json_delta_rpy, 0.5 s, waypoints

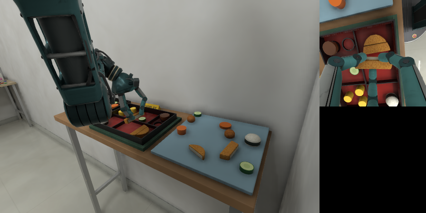R 359 193 84, 6 -24 -97, -77 61 -19, 32, tips 0 -24 152, 19 11 152, -23 13 153. Base. Camera -25 -260 345, 71 60 -38, 61 -78 -9

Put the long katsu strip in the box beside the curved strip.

{"arm": {"position": {"x": -6.3, "y": 14.9, "z": -34.0}, "rotation": {"roll": -12.2, "pitch": 7.5, "yaw": 9.0}, "grip": 0.12, "thumb": {"thumb_x": 0.0, "thumb_y": 2.0, "thumb_z": -0.6}, "index": {"index_x": -3.9, "index_y": -2.8, "index_z": -1.5}, "middle": {"middle_x": 6.8, "middle_y": -3.9, "middle_z": -2.3}}, "base": {"forward": -0.1, "left": 0.0, "turn_left": 0.0}}
